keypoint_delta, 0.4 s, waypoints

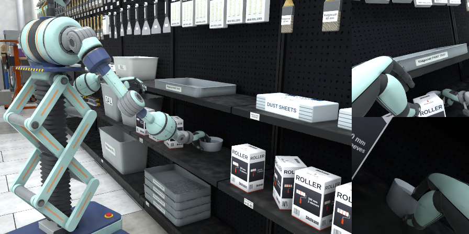R 148 526 1717, 43 82 38, 63 -58 52, 7, tips 15 34 125, 21 56 126, 4 56 126, -13 61 122. L -202 251 1823, 59 75 -31, -81 53 -27, 34, tips 15 -22 124, 21 -71 126, 4 -71 125, -12 -72 121. Camera 1008, 0 21 98, 100 0 0

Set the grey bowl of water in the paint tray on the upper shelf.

R500500500504496504495504496t500498500i500498500m500490499r500499500 L500500500t500501500i500500500m500500501
